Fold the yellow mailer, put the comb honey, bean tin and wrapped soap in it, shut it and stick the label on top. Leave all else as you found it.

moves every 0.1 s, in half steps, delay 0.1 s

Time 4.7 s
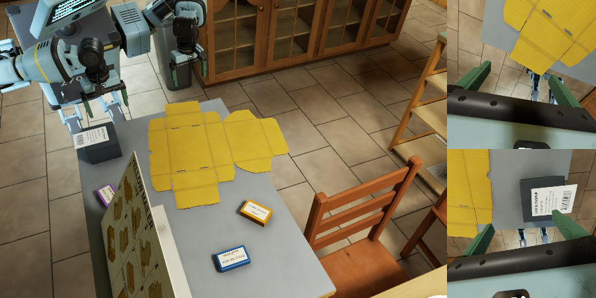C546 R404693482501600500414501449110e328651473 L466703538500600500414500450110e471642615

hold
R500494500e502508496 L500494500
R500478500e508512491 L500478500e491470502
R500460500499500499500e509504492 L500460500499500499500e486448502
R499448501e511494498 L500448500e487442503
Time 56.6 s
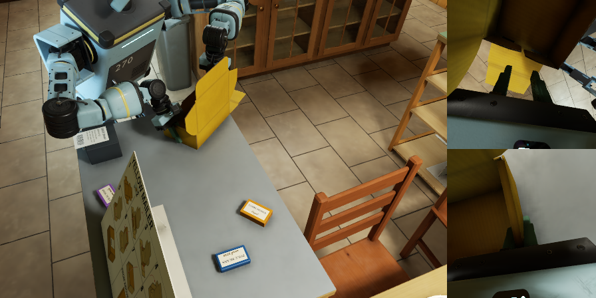C546 R461732486540588476448500415009e382673450 L491714544498600501405498531037e512657618

L535514557501430499500
L535520555499428499500
L532524552499428499500e502506557
L531530550501430499500e501504552
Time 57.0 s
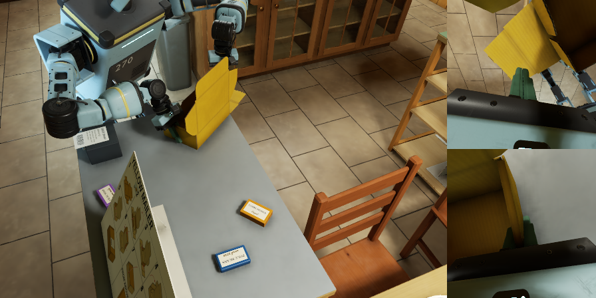C546 R461732486540588476448500415009e382673450 L498716556499600500403499478000e514658632

L531536547501430499500e500508551
L530540549500428500500
L528542544500432500500
L521548532501452499500
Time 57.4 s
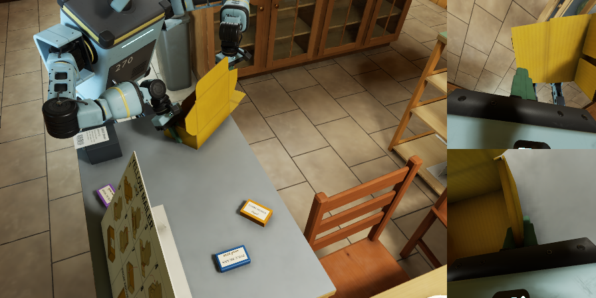C546 R461732486540588476448500415009e382673450 L504722566500600500423500436000e513660644

L512554516501474499500
L505548506500488500500
L501538501
L500520500
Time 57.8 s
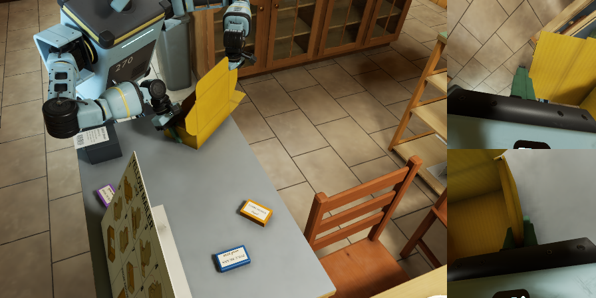C546 R461732486540588476447500415009e382673450 L508733572500600500447500415000e513665647

L501506499
hold
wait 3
L499502501
L497502503
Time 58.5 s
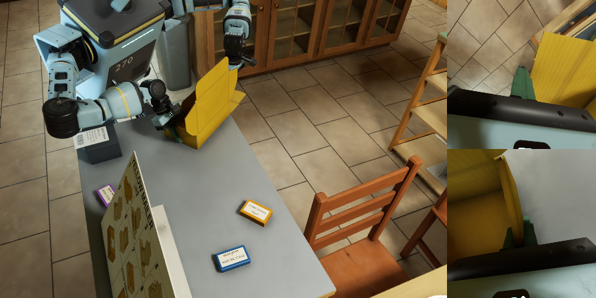C546 R461732486540588476447500415009e382673450 L508736572500600500447500415000e514666647

hold
hold
hold
L495502491500498500500
L488500484
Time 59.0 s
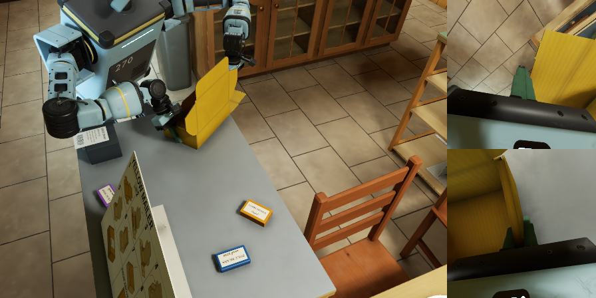C546 R461732486540588476447500415009e382673450 L507736572500600500447500415000e514667648

L491492487494498502500e500492500
L496480493490500506500
L495466491481500512500
L492456485474500515500
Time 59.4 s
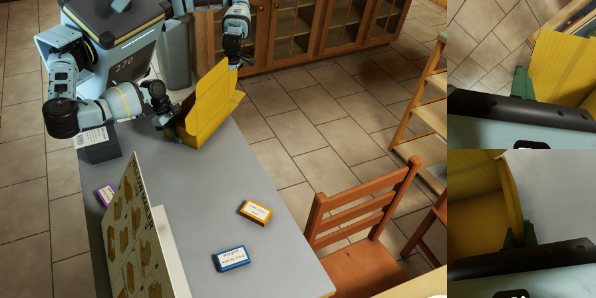C546 R461732485540588475447500415009e382673449 L506735570498600497448496414000e514666648

L487450479469500517500
L482450473469500517500
R503504500 L479454468471502518500
L479466468473502518500
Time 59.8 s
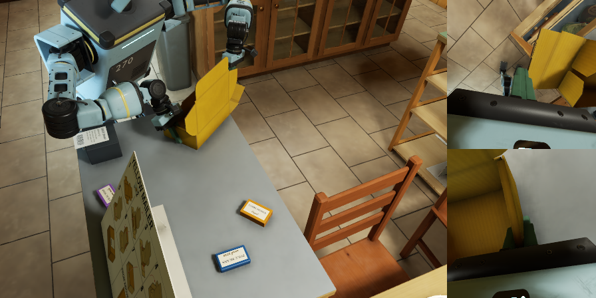C546 R461732485540588475447500415009e382673449 L504725567488597480450477417000e512666656

L487502479482500510500
L495528491493500504500e500512506
Re501498501 L494502487493500504500e500498500
L487458474490500506516
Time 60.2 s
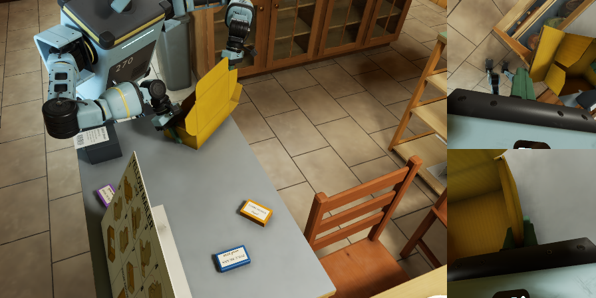C546 R461732485540588475448500415009e382673449 L501723562479592466453460422000e511668659

L479446465488500508500
L475458460488500508528
L469468450487500506500
L467478444487500506516
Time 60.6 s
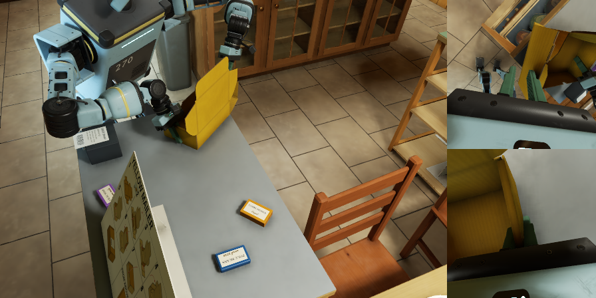C546 R462732485540588475447500415009e382672450 L498715557475588459455452425023e512666656

L464488438490500506500e510498454
L463498437493500507500e509496444
L464508438493500504500e509504450
L469518447491500505500e506512455
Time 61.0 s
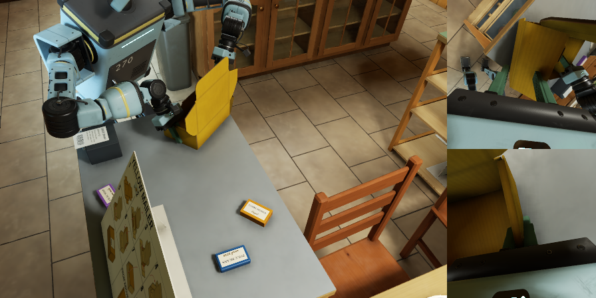C546 R462732485540588475447500415009e382672450 L491710545471583452457444429046e514666647

L482522468487500509500
L494520487481500512497
L499524499484500509500
L500524500493500504497
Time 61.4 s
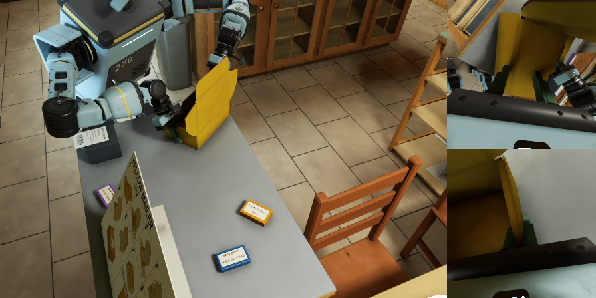C546 R462732485540589476447500415009e382672450 L485713535467576444461435435046e514671643

L501520499509502495500
L501518499525502486496
L501518499531500481500
L500518500532498479500
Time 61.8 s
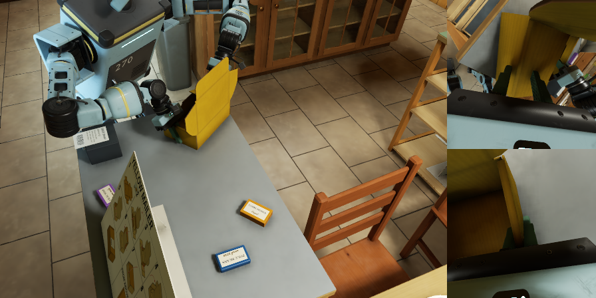C546 R462732485540589475447500415009e382672450 L484717535467578446460437434037e515671640

L500520500535498479500e497454436
L500520500535500479500
L503522500533500476500
L506526500530498473497
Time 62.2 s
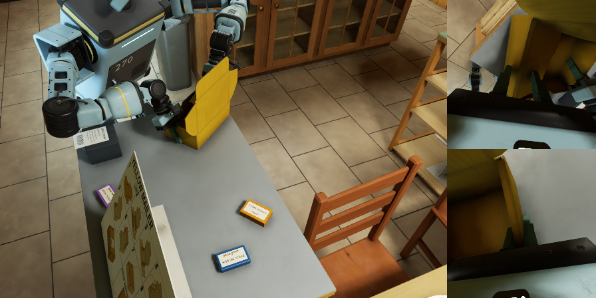C546 R462732485540589475447500415009e382672450 L484720534480592467452461421037e514662627

L507530499527496470500
L508534501523496466500
L510536499516496464500
L513532499509496462500
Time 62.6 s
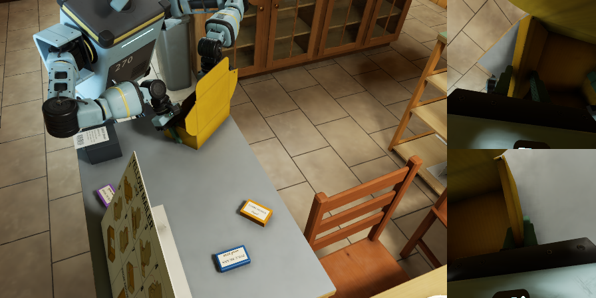C546 R462732485540589476447500415009e382672450 L485726534501599485448487415034e511657614

L514524498497498463500e485480468
L516512497488500465494
L516504500485500471500
L514498501486500475487
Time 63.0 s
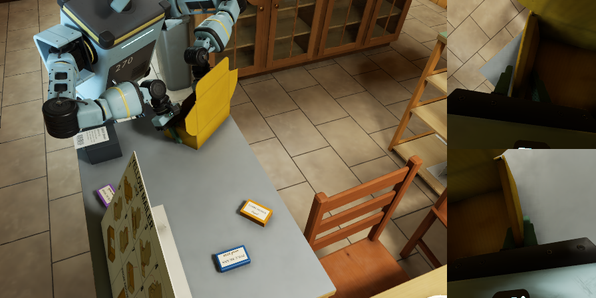C546 R462732485540589476447500415009e382672450 L487731533527595484448500414034e508653606

L514498504488500481500
L514498507494500487500
L512500508499498493493
hold
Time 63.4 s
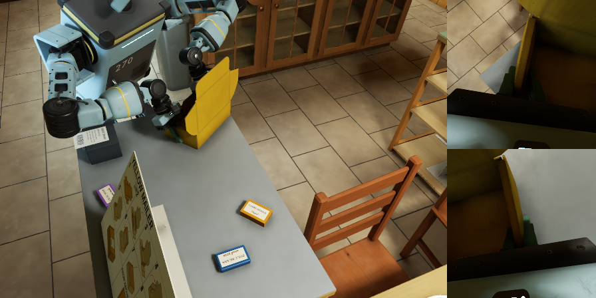C546 R462732486540588476447500415009e382672450 L489730533538589475447498415024e508652607

hold
L505502503
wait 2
R500500500500500500500 L500500500500500500500
hold
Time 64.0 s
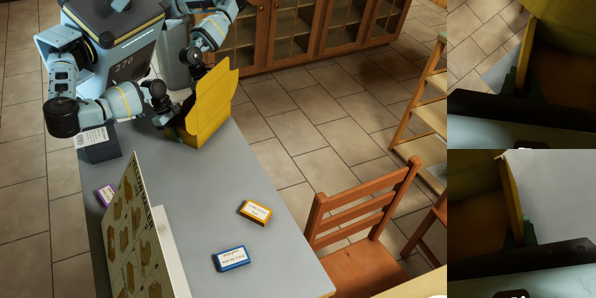C546 R462732486540588475447500415009e382672450 L489730534540588474448499415020e508652607

hold
L500500500
hold
L500500500501500499490
R499500499499500499500 L500498500501500499490
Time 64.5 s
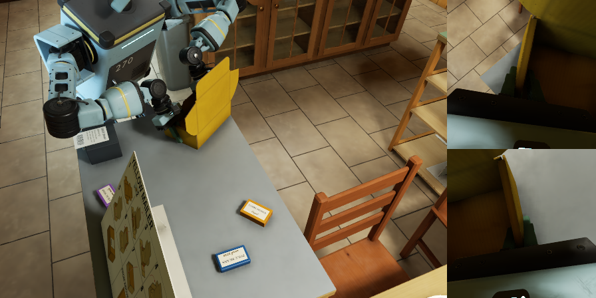C546 R462732486540589476447501415009e382672450 L489730534539588473447498415020e508652607

R497502497497498497500 L500498500501500501509
L499498499501500501500
hold
hold
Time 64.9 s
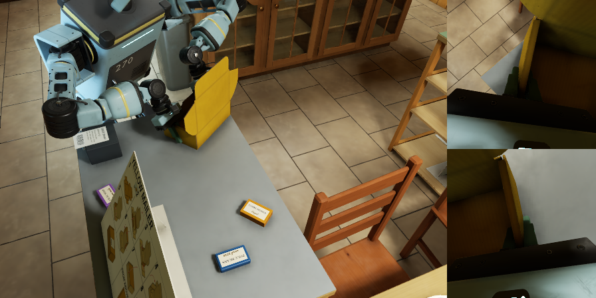C546 R462732486541588475447500415009e382673449 L489730534539588474447498415013e508652608

hold
hold
hold
hold
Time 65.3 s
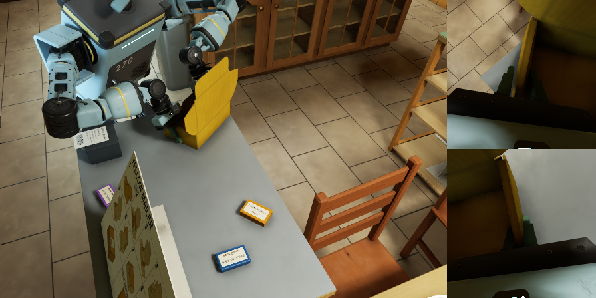C546 R462732486540588475447501415009e382673449 L489730533539588474447498415028e508652607

L500502500501498501500
L494508500511498512500
L492512499517498519500
L499508499507500507500
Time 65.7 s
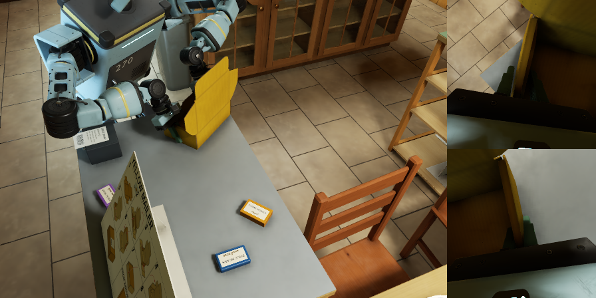C546 R462732486541588475447501415009e382673449 L488731533534591479448500415028e508653607

L507502502494500490493
L510498505491500484500
L510496505494500487500e496488498
L508496503496498493500
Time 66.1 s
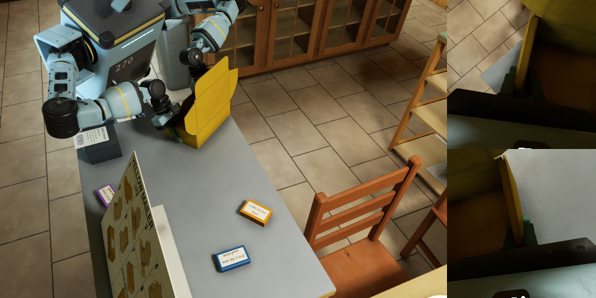C546 R462732486541588475447501415009e382673449 L489731534539589476448500415022e508653606

R497504497497500500500
hold
L505500503501500499485
hold
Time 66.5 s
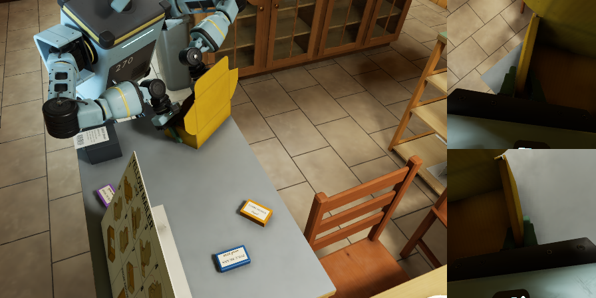C546 R462732486541588475447501415009e382673450 L489731534540588475448500414022e507652606

hold
hold
hold
hold
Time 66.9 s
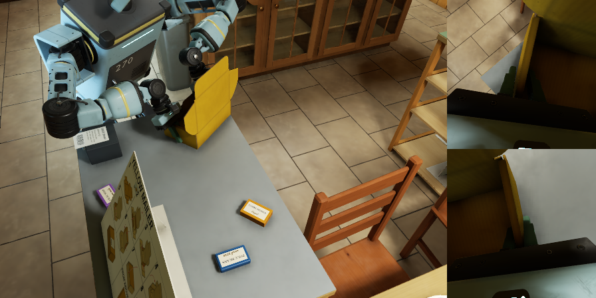C546 R462732486541588475447501415009e382673450 L489731534540588475448500415022e508652606

hold
L501500499501498499496
L501502499
L501512499
L501524499
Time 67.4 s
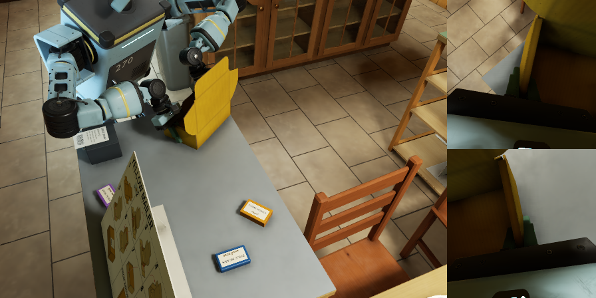C546 R461732486540588475447500415009e382672450 L490731534540588475447500415009e508652607

L503536500
L503544500
L501544501
L501536501
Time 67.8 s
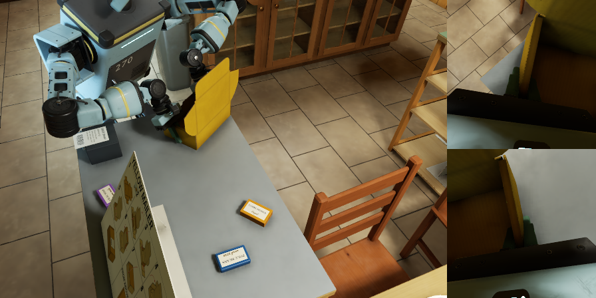C546 R461732486539589475447500415009e382672450 L490733534541588475447500415010e508653606

L501518501
L501506501
L501502501
hold
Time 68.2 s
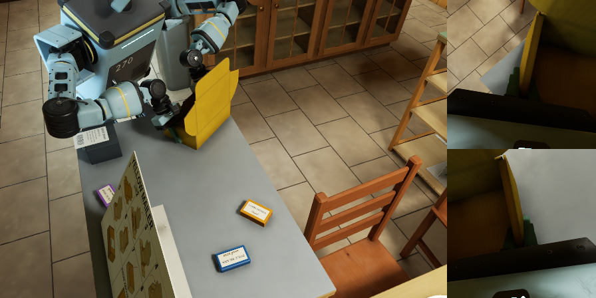C546 R461732486539589475447500415009e382672450 L490733534540588475447500415009e508654606

R501502499
R501502499
R501502499497500497518 L501502501501496501518
hold
hold
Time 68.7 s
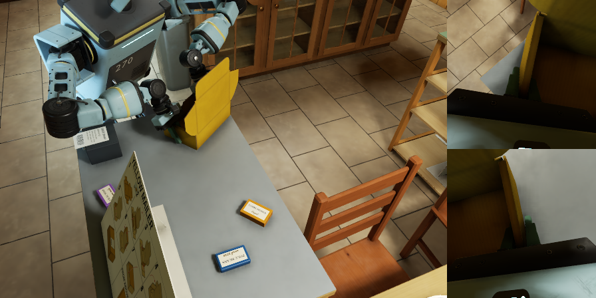C546 R461732485540588475447500415022e382672450 L490733534541588475448500415017e508654606

hold
R499498501501500501500 L499496499501498501500
R494464502508498515500e499498499 L494460502512500516500e496470511
R488426505517498528500e507450505 L487418509519500531500e494450527
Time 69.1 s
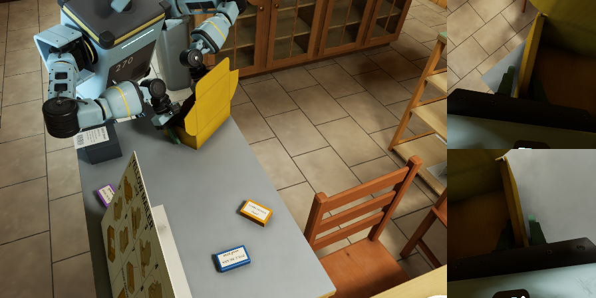C546 R461731486538589476447500415027e382672450 L490732534539589477449501414027e508654606

R483408507521502535500 L478400517522500540500
R479410503522506534500 L473410530520502538500
R467438478520524522500 L469438559517504528500
R458468449512546511540 L463468591513504518500
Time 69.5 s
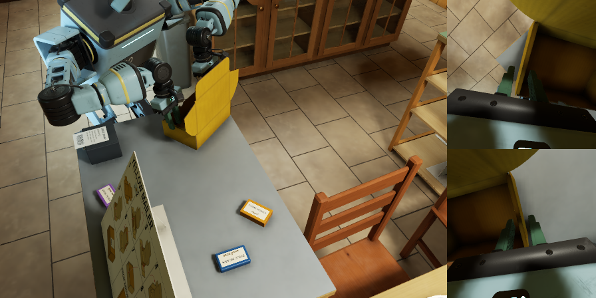C546 R458714487518598488446500416027e384662451 L486714538517598490448500415027e507645613

R449488433507558505540 L459486611509504513500e510492584
R446494430507564502540 L460490618508504512500e507494593
R446496427506566500540 L459492619508504512500e504500595
R446498427504566502540 L462494611506504510500e499506589
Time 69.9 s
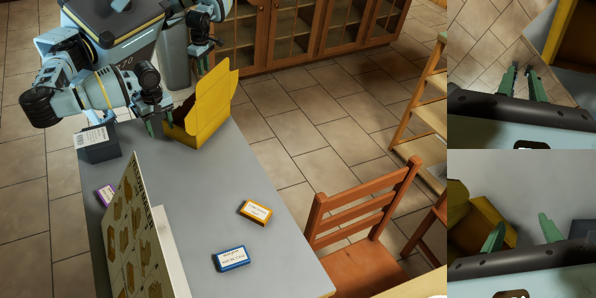C546 R447709474509599491417503444063e372661448 L478708560505600497445500416027e510643630

R446498427504566502527 L476498569505504506500
R446498427506566500500 L491500526
R446498424506564500500
R446500424506564500500e448504501
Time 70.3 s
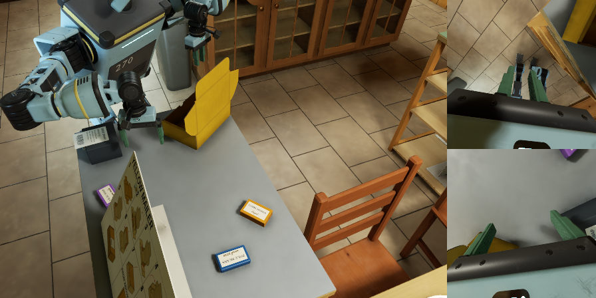C546 R434709456505600493400504497104e358663447 L473707575500600500443500418027e509644643

R448498429504564502500e453504507
R448496429504566502500e457506506
R446498427506566500500e461508508
R448498429506564500500e464504508
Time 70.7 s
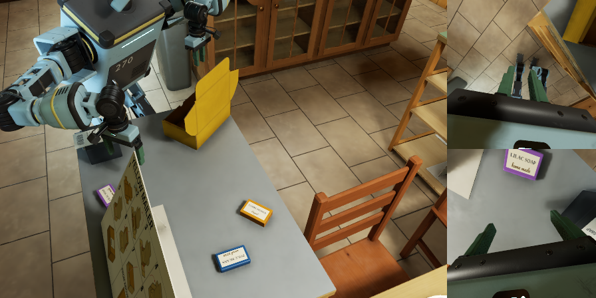C546 R424708442501600495408503540104e347664448 L473707576500600500443500418027e509644643

R450506432504558502500
R455518441503550500500
R466548455503532500500
R476570467500514500500
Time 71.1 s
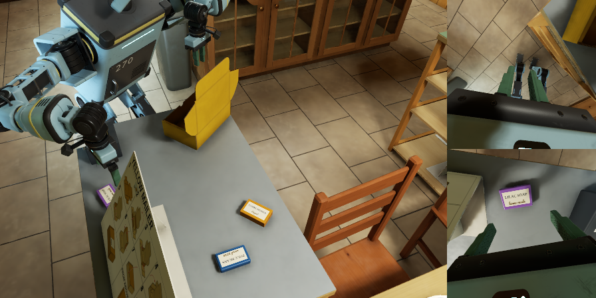C546 R412711426500600500437500577104e340666449 L473707575500600500443500418027e509644643

R487552482
hold
hold
R501498501500500500500
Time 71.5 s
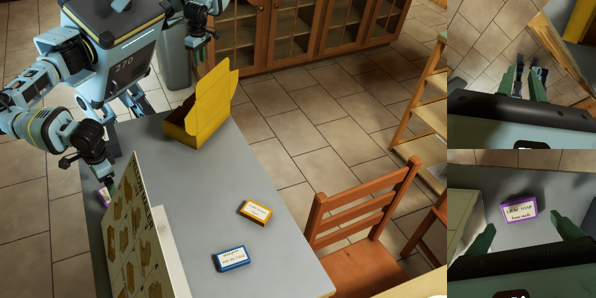C546 R409720423500600500439500579104e337669450 L473707575500600500443500418027e509644643

R500506500
R498534494
R496562490
R496564493
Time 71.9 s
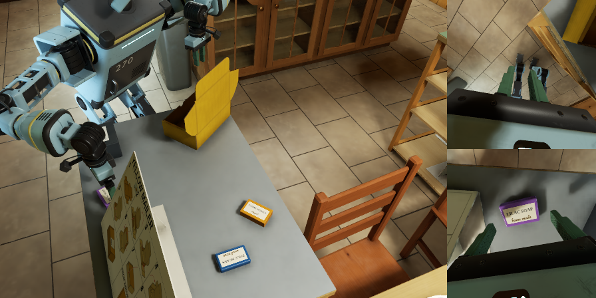C546 R409722423500600500439500579104e337670450 L473707575500600500443500418027e509644643

R499548499
R500526500
hold
hold
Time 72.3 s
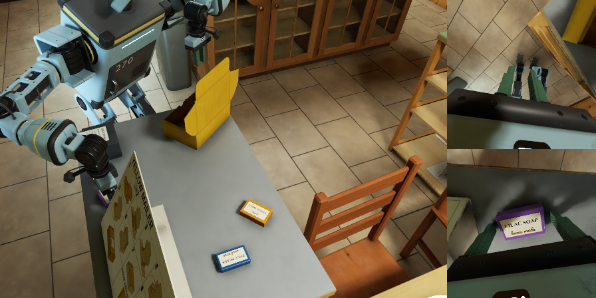C546 R409733422500600500439500579104e338672450 L473707575500600500443500418027e509644643

R500500500500500500471
hold
hold
hold
hold
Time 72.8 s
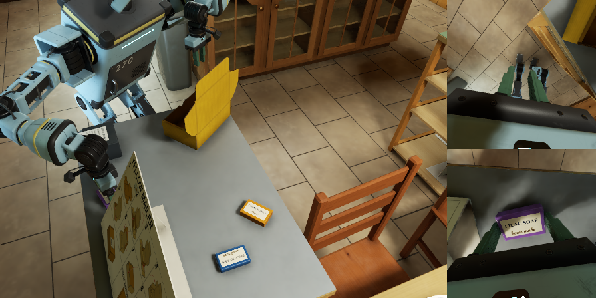C546 R409733422500600500439500579077e338672450 L473707575500600500443500418027e509644643

R500500500500500500496
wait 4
R499498501
hold
R499498501
hold
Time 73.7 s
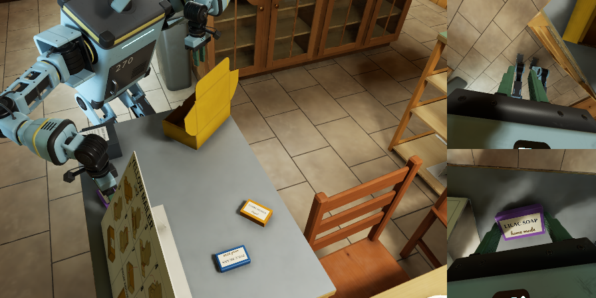C546 R409733422500600500439500579077e337672450 L473707575500600500443500418027e509644643

hold
R505458506
R512422516500498500500e506476498
R531426542500494500500
R551452570501492501500
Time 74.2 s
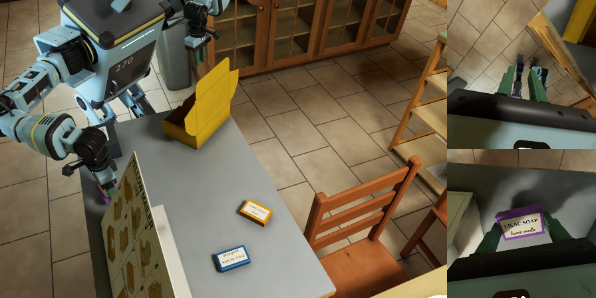C546 R410725423500600500439500579077e337670450 L473707575500600500443501418027e509644643

R563468586501492501500
R567472593500490500500
R568474595500490500500
R568476595500490500500e566478493 L500500500
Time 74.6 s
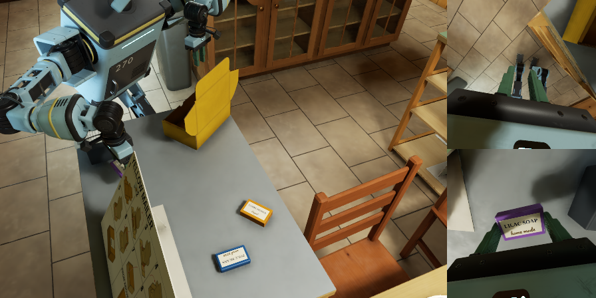C546 R422716441499600500434500575077e346667448 L473707575500600500443501418027e509644643

R567478593500490500500e572476497
R567480593500490500500e578478500
R568486595501490499500e585482505
R571490595501490499500e590484511
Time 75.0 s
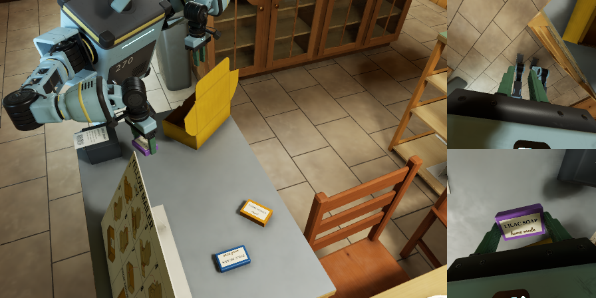C546 R437711461499600499428500570077e362662447 L473707575500600500443501418027e509644643

R569496596501490499500e595486517
R569498596500490500500e596488524
R569498596500490500500e599490530
R569496596500490500500e597488540
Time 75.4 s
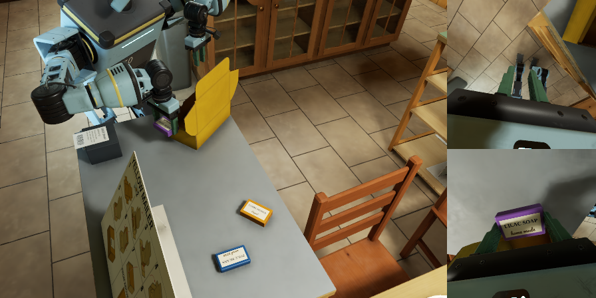C546 R453710482499600499423500564077e383659451 L473707575500600500443501418027e509644643

R569494596501490499500e595488547
R569492596501490499500
R569492596500490500500
R569494593499490499500
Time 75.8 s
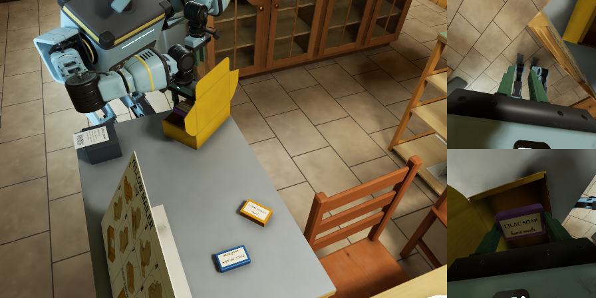C546 R468709504499600500419499558077e404657461 L473707575500600500443501418027e509644643

R564502587499490499500
R554508576501492499500
R531506544501496499500
R512502513
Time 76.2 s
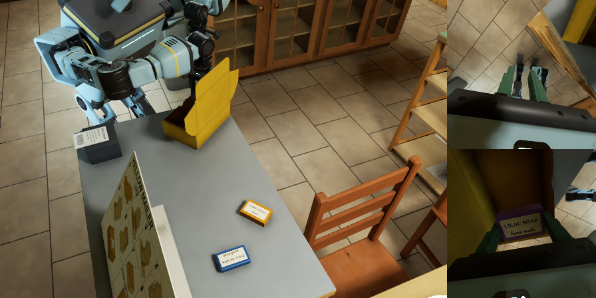C546 R482709523499600500415500552077e421657476 L473707575500600500443501418027e509644643

hold
hold
R500534500
R500568500500502500500e502526496
